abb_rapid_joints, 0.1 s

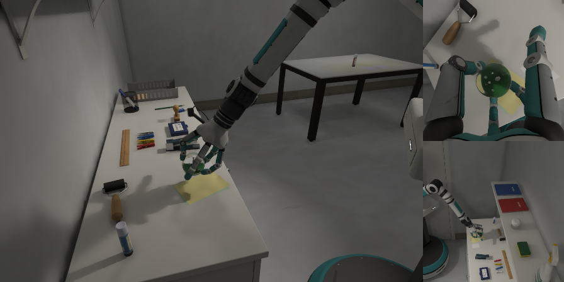R joints -19 42 102 79 12 83, 680 264 883, 44 37 -82, -62 -53 -58, 62, tips 0 -37 146, 95 -31 143, 23 32 146, -24 33 146, -95 -31 143. Torso joints 695. Camera 284 778 1309, 47 -74 -48, -85 -52 -3
MoveAbsJ [-18.5,42.4,101.9,79.4,12.3,82.7], vmax, fine, tool0;
g_MoveTo 62.2;
Set_thumb [0.0,-37.1,145.5];
Set_index [95.0,-30.9,143.1];
Set_middle [23.1,32.0,146.0];
Set_ring [-23.6,33.3,146.4];
Set_little [-94.8,-30.7,142.7];
Set_torso [694.6];

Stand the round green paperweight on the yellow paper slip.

MoveAbsJ [-18.9,42.5,105.7,95.4,13.0,65.0], vmax, fine, tool0;
g_MoveTo 47.5;
Set_thumb [0.0,-18.6,138.4];
Set_index [99.8,-32.3,139.6];
Set_middle [11.1,17.4,139.7];
Set_ring [-10.9,16.5,139.1];
Set_little [-91.8,-29.7,143.7];
